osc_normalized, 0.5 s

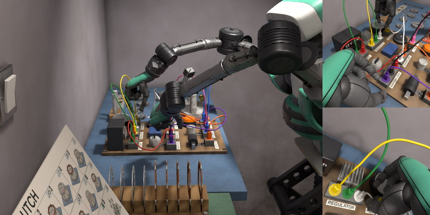R 622 -221 104, 2 1 -100, 97 -22 2, 12, tips 15 28 124, 15 67 125, 7 44 72, -10 40 66, -22 39 60. L 489 7 116, -39 -51 -77, -79 61 1, 11, tips 15 -28 124, 16 -66 125, 6 -44 74, -10 -41 66, -21 -39 59. Base. Camera 514 1379 591, 1 -96 -29, -100 -1 -2

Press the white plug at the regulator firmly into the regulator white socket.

[-0.092, -0.033, 0.570, 0.005, 0.026, -0.289, 0.77, 0.000, 0.000, 0.000, 0.000, 0.000, 0.000, 0.001, 0.000, 0.010, 0.000, 0.000, 0.000, 0.000, 0.000, 0.000, 0.000, 0.000, 0.000, 0.000, 0.000, 0.000, 0.77, 0.000, 0.000, 0.000, 0.000, 0.000, 0.000, 0.000, 0.000, 0.000, 0.000, 0.000, 0.000, 0.000, 0.000, 0.000, 0.000, 0.000, 0.000]
